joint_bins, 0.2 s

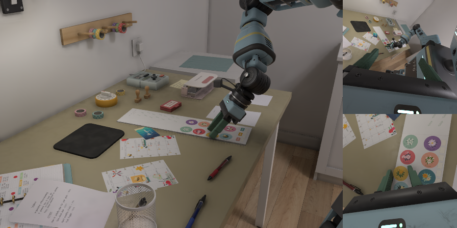R joints 54 80 -99 127 -9 -55 -66, 309 -401 21, 58 -14 -81, -29 -95 -5, 41. L joints 95 35 -31 105 -56 86 6, 387 92 581, -18 -87 -45, -91 -2 41, 110. Torso joints 470. Camera 718 470 527, -27 -87 -42, -95 30 0

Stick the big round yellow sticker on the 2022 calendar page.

128 130 128 130 129 127 127 87 128 128 128 128 128 128 128 255 128
